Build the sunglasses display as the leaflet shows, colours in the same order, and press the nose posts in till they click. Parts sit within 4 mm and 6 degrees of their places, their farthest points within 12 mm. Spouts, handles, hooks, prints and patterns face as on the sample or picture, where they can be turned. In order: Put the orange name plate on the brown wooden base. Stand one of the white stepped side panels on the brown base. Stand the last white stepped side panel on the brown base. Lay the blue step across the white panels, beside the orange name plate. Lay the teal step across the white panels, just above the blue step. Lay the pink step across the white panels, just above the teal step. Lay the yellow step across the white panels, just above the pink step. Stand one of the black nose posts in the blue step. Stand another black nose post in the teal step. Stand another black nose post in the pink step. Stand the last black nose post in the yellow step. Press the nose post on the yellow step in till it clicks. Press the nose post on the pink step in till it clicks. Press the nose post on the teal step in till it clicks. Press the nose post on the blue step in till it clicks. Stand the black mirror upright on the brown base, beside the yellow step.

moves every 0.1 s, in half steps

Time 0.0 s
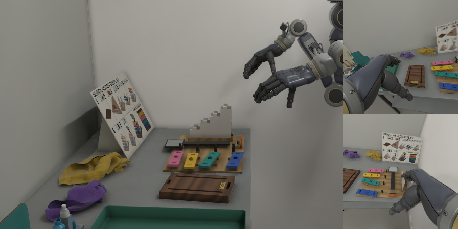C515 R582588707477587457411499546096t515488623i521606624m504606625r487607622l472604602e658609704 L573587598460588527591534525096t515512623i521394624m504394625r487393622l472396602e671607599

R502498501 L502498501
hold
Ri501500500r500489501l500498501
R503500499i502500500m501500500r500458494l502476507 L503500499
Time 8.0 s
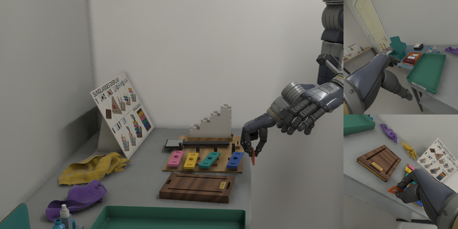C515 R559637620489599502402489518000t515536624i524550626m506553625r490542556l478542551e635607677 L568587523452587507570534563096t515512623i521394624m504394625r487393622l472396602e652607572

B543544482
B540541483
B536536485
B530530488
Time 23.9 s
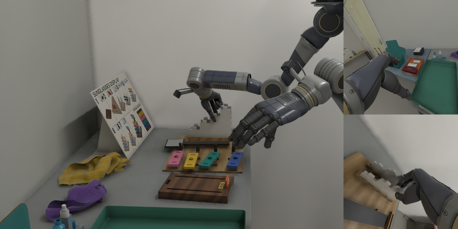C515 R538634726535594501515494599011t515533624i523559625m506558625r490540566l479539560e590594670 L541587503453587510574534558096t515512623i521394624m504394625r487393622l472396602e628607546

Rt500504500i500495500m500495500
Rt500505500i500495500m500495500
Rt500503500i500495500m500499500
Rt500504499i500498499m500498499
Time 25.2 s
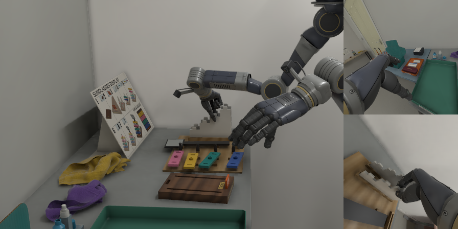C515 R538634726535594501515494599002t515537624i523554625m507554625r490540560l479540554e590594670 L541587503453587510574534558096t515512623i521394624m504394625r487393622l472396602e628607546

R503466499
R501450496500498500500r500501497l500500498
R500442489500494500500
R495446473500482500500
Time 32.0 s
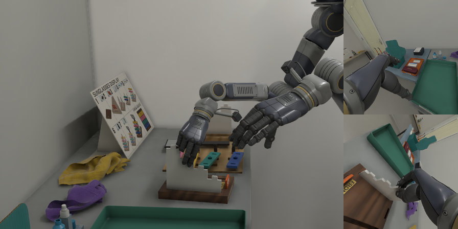C515 R506631593462592504479496402002t515537624i524554625m507554625r490543556l478542551e593598656 L541587503453587510574534558096t515512623i521394624m504394625r487393622l472396602e628607546

R499522502
R499522502499500497500
R501514503
R502504501
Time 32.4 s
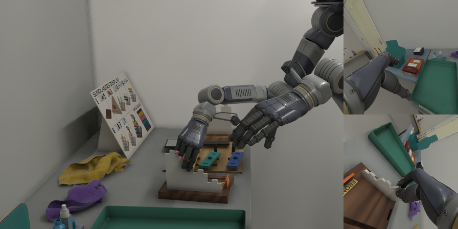C515 R506635593463593503479495402002t515537624i524554625m506554625r490543556l478542551e593598655 L541587503452587510574534558096t515512623i521394624m504394625r487393622l472396602e628607546

hold
hold
R501500503501500498500t501513496i499494498m499494497
R499496502t500504499i499498499m500498499
Rt500499500i500501500m500501500
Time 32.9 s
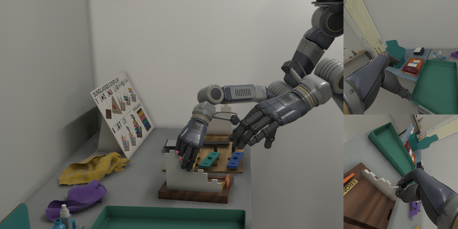C515 R505635593464593503479496402003t515537625i524554626m506554625r490543556l478542551e593597655 L541587503453587510574534558096t515512623i521394624m504394625r487393622l472396602e628607546

Rt500498500i500502500m500502500
Rt500497500i500503500m500503500
Rt500496500i500504500m500504500
Rt499491500i500510500m500510500r500498504l500499502
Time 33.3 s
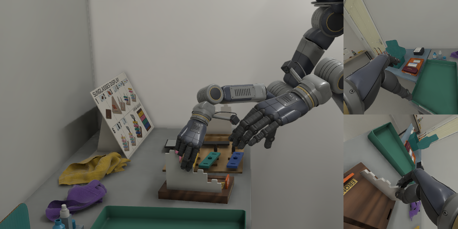C515 R505634593464593503479496402009t515533625i524558625m506557626r490543556l478542551e592597655 L541587503453587510574534558096t515512623i521394624m504394625r487393622l472396602e628607546

Rt500494500l500498505
Ri500506500r500498507l500499504
Rr500500504
Ri500501500m500501500r500500503l500500502
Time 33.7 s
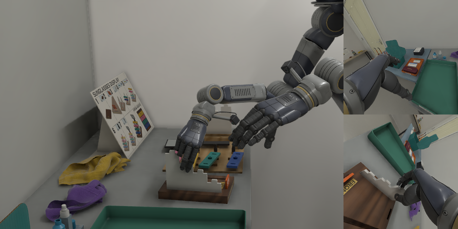C515 R505634593464593503479495402023t515528625i524566626m506566626r490541561l478540555e592597655 L541587503453587510574534558096t515512623i521394624m504394625r487393622l472396602e628607546

R502484501t500494500i500506500m500506500r500500502
R502464501r500500502
R503448503500502500500r500500502l501500502
R504440508500504500500r500500502
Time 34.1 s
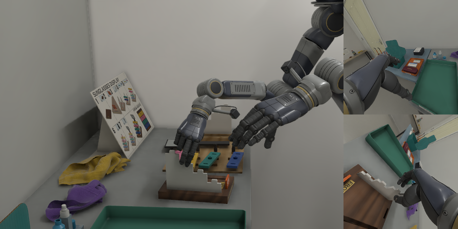C515 R505628593464593504479495402034t515522625i524571626m506571626r490541564l478540557e591597655 L541587503453587510574534558096t515512623i521394624m504394625r487393622l472396602e628607546

R506436525500514500500
R511436546500528500500r500499501l500500501
R516452558500536500500l500499501
R515472560500538500500
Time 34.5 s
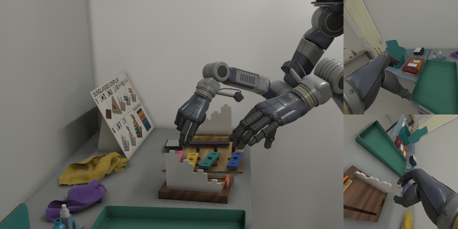C515 R507615602465593510462495408035t515522625i524572626m506572626r490540566l478540559e594598657 L541587503453587510574534558096t515512623i521394624m504394625r487393622l472396602e628607546

R513486560500538500500
R513494560500538500500
R514498562501538498500
R514502562501538498500
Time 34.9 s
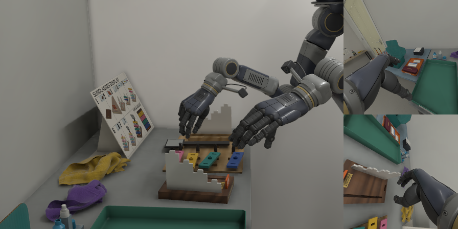C515 R510613615469593519437495423035t515522625i524572626m506572626r490540566l478539559e601602658 L541587503453587510574534558096t515512623i521394624m504394625r487393622l472396602e628607546

R515504560500538500500
R515504560502538501500
R513504562502536501500
R513504562500536500500
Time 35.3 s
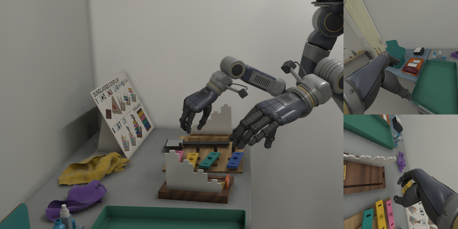C515 R513615629476593527418495444035t515522625i524572626m506572626r490540566l478539559e607605658 L541587503453587510574534558096t515512623i521394624m504394625r487393622l472396602e628607546

R513504562500538500500
R513502562500538500500
R513504562500538500500
R514504562500538500500
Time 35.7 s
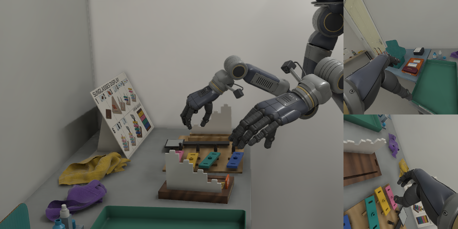C515 R516616643485593532405495470035t515522625i524572626m506572626r490540566l478539559e611606658 L541587503453587510574534558096t515512623i521394624m504394625r487393622l472396602e628607546

R514504562500538500500
R513504562500538500500
R513502562502538501500
R513504562502538501500
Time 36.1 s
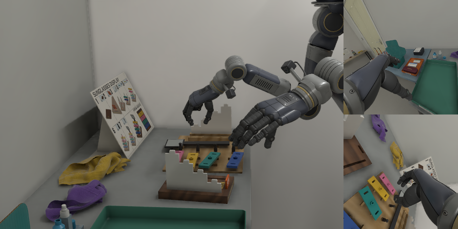C515 R519617656494593535400495498035t515522625i524572626m506572626r490540566l478539559e613606658 L541587503453587510574534558096t515512623i521394624m504394625r487393622l472396602e628607546

R512504563500538500500
R514504564500538500500
R514502562500536500500
R514502562500538500500e488496511
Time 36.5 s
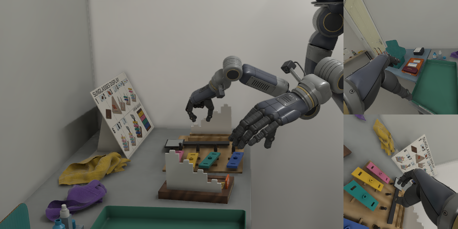C515 R522618670504594535404495527035t515522625i524572626m506572626r490540566l478539559e613606658 L541587503453587510574534558096t515512623i521394624m504394625r487393622l472396602e628607546

R512502563500538500500
R512504563500538500500
R513504562500538500500
R514504564502538501500
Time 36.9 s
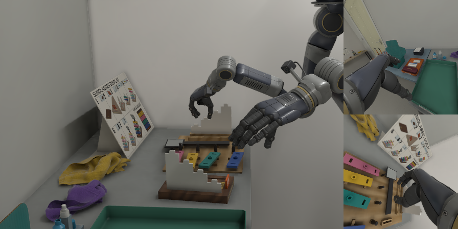C515 R524619684514594532416495553035t515522625i524572626m506572626r490540566l478539559e610605660 L541587503453587510574534558096t515512623i521394624m504394625r487393622l472396602e628607546

R514504564502538501500
R513502562500536500500
R514504562500536500500
R514504564500538500500
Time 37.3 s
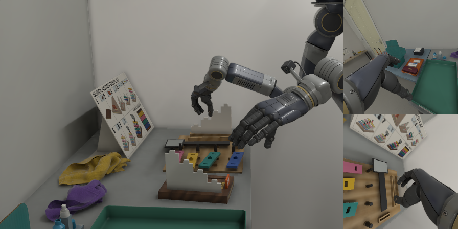C515 R527620697523594527434494575035t515522625i524572626m506572626r490540566l478539559e605604662 L541587503453587510574534558096t515512623i521394624m504394625r487393622l472396602e628607546

R514504564500538500500
R514502564500538500500
R514502564500538500500
R514502564502538501500
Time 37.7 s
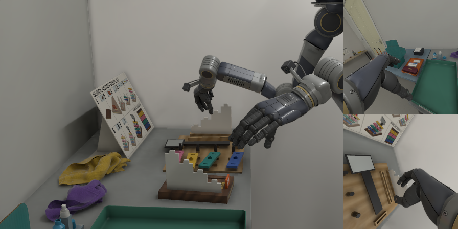C515 R530621711530594519459495591035t515522625i524572626m506572626r490540566l478539559e599600665 L541587503453587510574534558096t515512623i521394624m504394625r487393622l472396602e628607546

R514504564502538501500
R516504565500536500500
R516502563500536500500
R514502562502538501500
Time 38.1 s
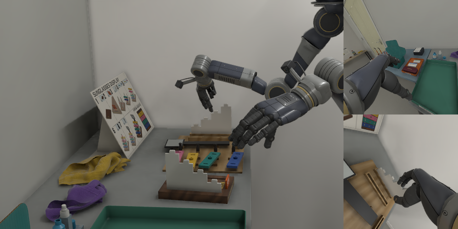C515 R533622725534594510486495599035t515522625i524572626m506572626r490540566l478539559e592595669 L541587503453587510574534558096t515512623i521394624m504394625r487393622l472396602e628607546

R513504560502536501500
R514502556499532502500
R512500544499526502500
R508500530502518501500
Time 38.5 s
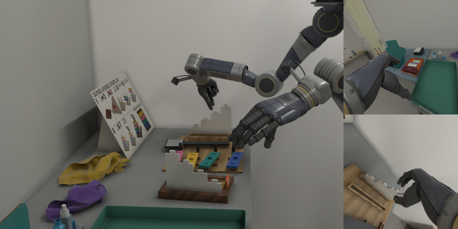C515 R535623737535594501511495599035t515522625i524572626m506572626r490540566l478539559e585588675 L541587503453587510574534558096t515512623i521394624m504394625r487393622l472396602e628607546

R506500515502510501500
R503498503
hold
R503498499
hold
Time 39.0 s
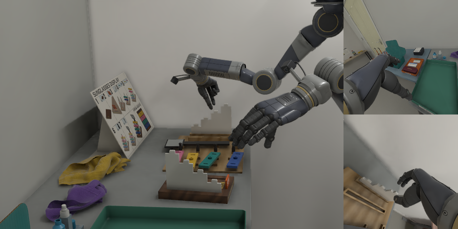C515 R536623739535594500515494599035t515522625i524572626m506572626r490540566l478539559e584587677 L541587503453587510574534558096t515512623i521394624m504394625r487393622l472396602e628607546

hold
hold
R501500498
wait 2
R509510499t500503500i500497500m500497500
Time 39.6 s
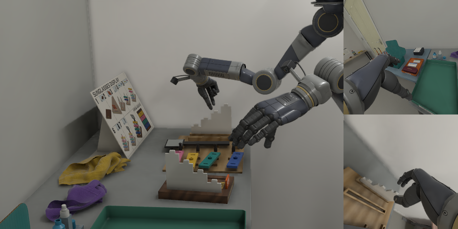C515 R536623739534594501515494599035t515522625i524572626m506572626r490540566l478539559e584587677 L541587503453587510574534558096t515512623i521394624m504394625r487393622l472396602e628607546

R515524499t500506500i500494500m500494500
R518534498
R515536499t500505500i500494500m500494500
R515534499t500505500i500494500m500494500
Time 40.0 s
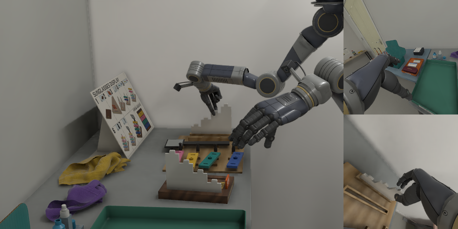C515 R539631739535594500515494599022t515528625i524565626m506565626r490540566l478539559e587590676 L541587503453587510574534558096t515512623i521394624m504394625r487393622l472396602e628607546

R513526500t500505500i500494500m500494500
R509516499t500505500i500494500m500494500
R504504499t500505500i500494500m500494500
Rt500505500i500494500m500494500
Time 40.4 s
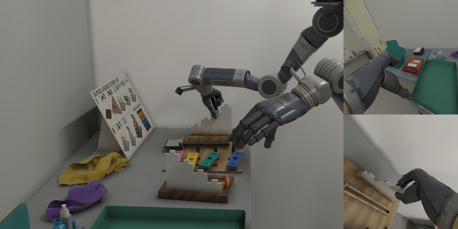C515 R540634739535594500515494599009t516534625i524558626m506557626r490540566l478539559e589591675 L541587503453587510574534558096t515512623i521394624m504394625r487393622l472396602e628607546

Rt500505500i500494500m500494500
Rt499505500i500494500m500494500
Rt500504499i499497499m500498499
Rt501511496i498495498m499496497r500501498l501501498
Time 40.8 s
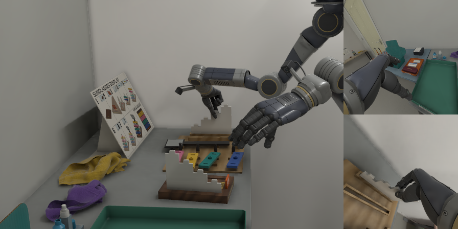C515 R540634739534594500515494599004t515535625i524554626m507554626r490540566l478539559e589591675 L541587503453587510574534558096t515512623i521394624m504394625r487393622l472396602e628607546

Rt502518493i498493496m499493495r500500497
Rt502519492i498492496l501500497
Rt502519493i498490496m499491495r500500497l500500498
Rr500500497l500500498
Rt501518494r500500497l500500498
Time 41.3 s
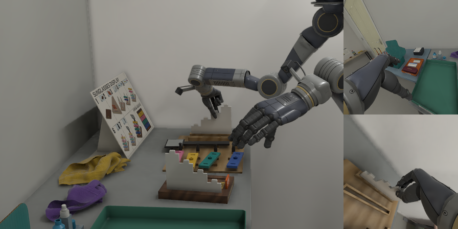C515 R540634739535594500515494599002t515537624i524554626m505554625r490540561l479540556e589591675 L541587503453587510574534558096t515512623i521394624m504394625r487393622l472396602e628607546

R503496499m500491496r500500497l501501498
R503494499
Rt502518493r500501497l500501498
hold
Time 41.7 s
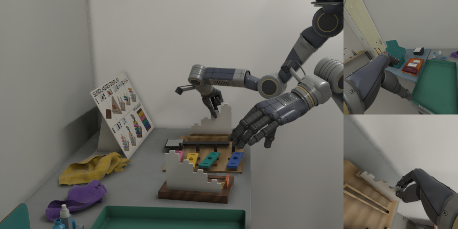C515 R540634739535594500515494599002t515537625i524554626m506554626r491540559l479541554e589591675 L541587503453587510574534558096t515512623i521394624m504394625r487393622l472396602e628607546

hold
R503480499r499501498l500501498
R503464497
R500450494500498500500
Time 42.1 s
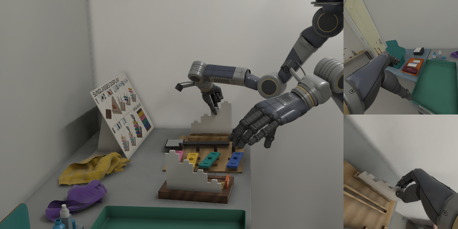C515 R540629738535594500515494599002t515537624i524554626m506554626r490542556l478542551e588591675 L541587503453587510574534558096t515512623i521394624m504394625r487393622l472396602e628607546

R500444489500494500500r500502499
R495444473500482500500
R492454455500470500500
R491470446500464500500
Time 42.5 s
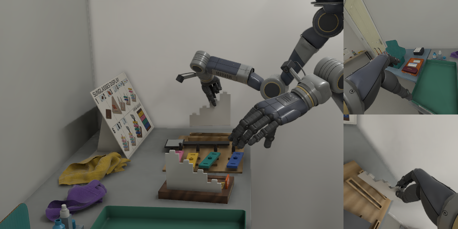C515 R539619733534594505502494600002t515537624i524554626m506554626r490543556l478542551e590593673 L541587503453587510574534558096t515512623i521394624m504394625r487393622l472396602e628607546

R492484444500462500500
R490492444501462498500
R491496446501462498500
R491500448498462499500
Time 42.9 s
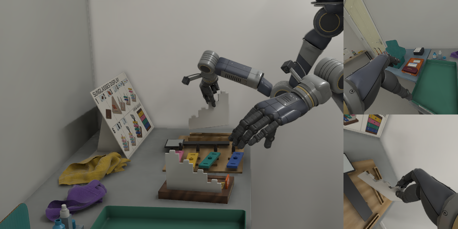C515 R536617720531594516470494595002t515537624i524554626m506554626r490543556l478542551e597599667 L541587503453587510574534558096t515512623i521394624m504394625r487393622l472396602e628607546

R491500448497462501500
R491498446498464499500
R491498446500464500500
R491500446500462500500
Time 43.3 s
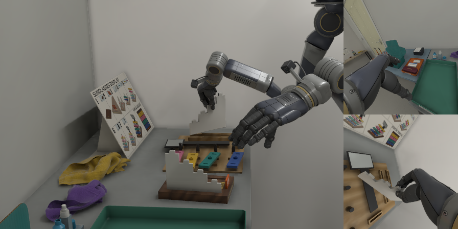C515 R533618709526594524444494583002t515537624i524554626m506554626r490543556l478542551e604603664 L541587503453587510574534558096t515512623i521394624m504394625r487393622l472396602e628607546

R491500446500462500500
R491500446498462499500
R491498448498462499500
R491498448500462500500
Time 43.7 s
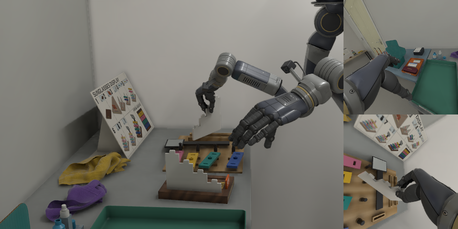C515 R530618698519594530423495563002t515537624i524554626m506554626r490543556l478542551e611605661 L541587503453587510574534558096t515512623i521394624m504394625r487393622l472396602e628607546

R493500447500464500500
R493500447498464499500
R492500449498462499500
R492498449499462502500
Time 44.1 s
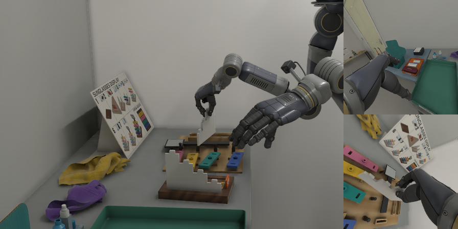C515 R528618686510594534408496539002t515537624i524554626m506554626r490543556l478542551e615607660 L541587503453587510574534558096t515512623i521394624m504394625r487393622l472396602e628607546

R492500449499462502500
R491500448498462499500
R491498448498462499500
R491498448500464500500
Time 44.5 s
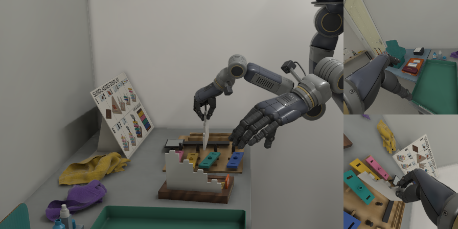C515 R525618675500594535401496511002t515537624i524554626m506554626r490543556l478542551e619608659 L541587503453587510574534558096t515512623i521394624m504394625r487393622l472396602e628607546

R492500449500464500500
R492500449500462500500
R492498451500462500500
R492498451498462499500
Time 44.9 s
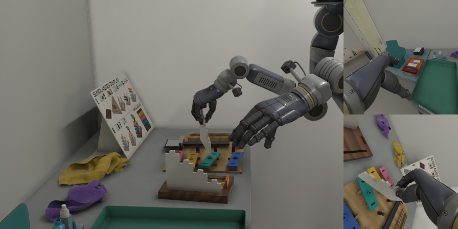C515 R523619663490594534402496482002t515537624i524554626m506554626r490543556l478542551e620608659 L541587503453587510574534558096t515512623i521394624m504394625r487393622l472396602e628607546

R492498451498462499500
R492500451500462500500
R492500451500462500500
R492500451500462500500e488496511
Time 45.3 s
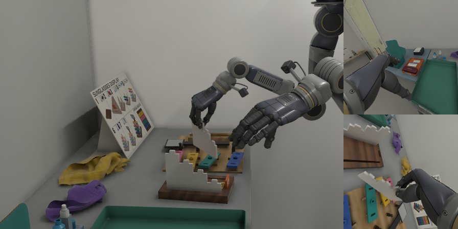C515 R520619652482594529411497455002t515537624i524554626m506554626r490543556l478542551e619608659 L541587503453587510574534558096t515512623i521394624m504394625r487393622l472396602e628607546

R492498451500464500500
R492498451498464499500
R492498451498462499500
R492500451500462500500
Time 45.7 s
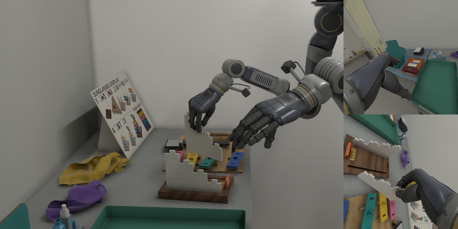C515 R517619641475594523427497432002t515537624i524554626m506554626r490543556l478542551e615606661 L541587503453587510574534558096t515512623i521394624m504394625r487393622l472396602e628607546

R492500451500462500500
R492498451498462499500
R492498451498462499500
R490500450500462500500
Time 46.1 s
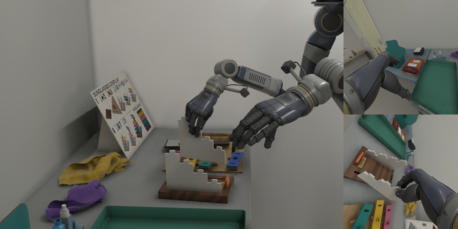C515 R515619631470594516447497415002t515537624i524554626m506554626r490543556l478542551e609604662 L541587503453587510574534558096t515512623i521394624m504394625r487393622l472396602e628607546

R489504452500462500500
R490512454499464502500
R494520458499468502500
R496530469500478500500
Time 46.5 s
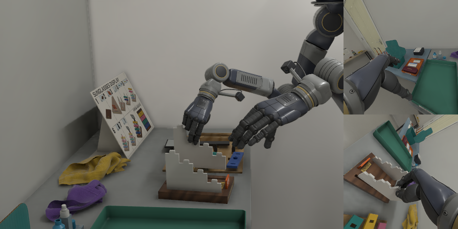C515 R512623619466594507473498404002t515537624i524554626m506554626r490543556l478542551e602602663 L541587503453587510574534558096t515512623i521394624m504394625r487393622l472396602e628607546

R499532485498488499500
R501520496
R502504501500498500500
hold
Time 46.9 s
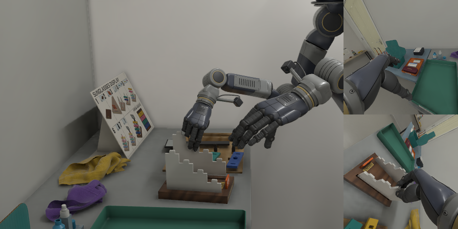C515 R512627618467594505477497403002t515537624i524554626m506554626r490543556l478542551e602602662 L541587503453587510574534558096t515512623i521394624m504394625r487393622l472396602e628607546

hold
hold
hold
R504498501
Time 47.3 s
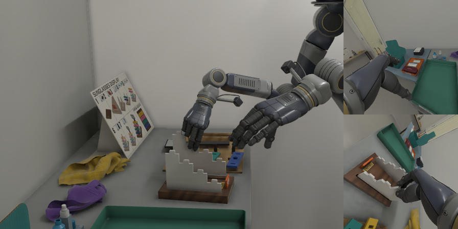C515 R512627618467594505477497403002t515537624i524554626m506554626r490543556l478542551e601602662 L541587503453587510574534558096t515512623i521394624m504394625r487393622l472396602e628607546

hold
hold
R502498501
Rt503518494i497489496
hold
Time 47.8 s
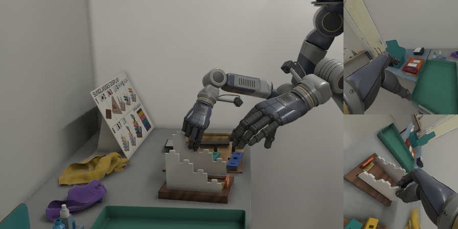C515 R512627618467594505477497403002t516537625i524553626m506554626r490543556l478542551e602602662 L541587503453587510574534558096t515512623i521394624m504394625r487393622l472396602e628607546

R502498501
hold
hold
R506502502497502503500
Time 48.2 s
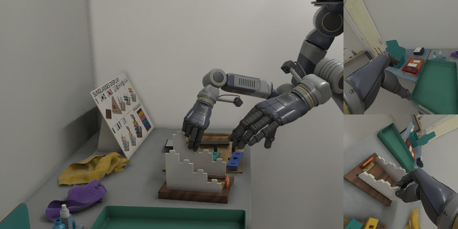C515 R512627618466594505477497403002t516537625i524553626m506554626r490543556l478542551e602602662 L541587503453587510574534558096t515512623i521394624m504394625r487393622l472396602e628607546

R508506503495504507500
R506510502
R504512499499500502500
R504510499
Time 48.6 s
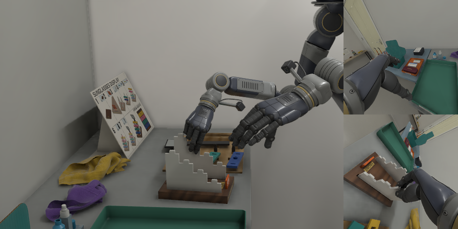C515 R513630618464593504476495403002t516537625i524553626m506554626r490543556l478542551e605603662 L541587503453587510574534558096t515512623i521394624m504394625r487393622l472396602e628607546

R507508498
R504512499
R501518503499500497500
R499522502
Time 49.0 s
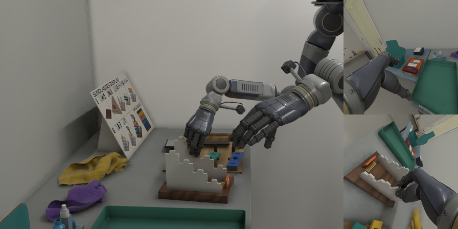C515 R513633618465593503476494403002t516537625i524553626m506554626r490543556l478542551e606604662 L541587503452587510574534558096t515512623i521394624m504394625r487393622l472396602e628607546

R499522502499500497500
R502514501
R502506501
hold
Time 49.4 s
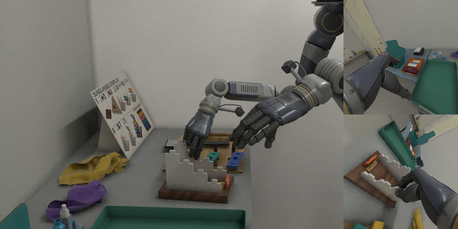C515 R512635618465594503476494403002t515537625i524553626m506553626r490543556l478542551e606603662 L541587503452587510574534558096t515512623i521394624m504394625r487393622l472396602e628607546

hold
R502502501t502514495i497492497m500494497
R500498500t501505499i499497499m500498499
Rt500499500i500501500m500501500
Rt500498500i501502500m499502500
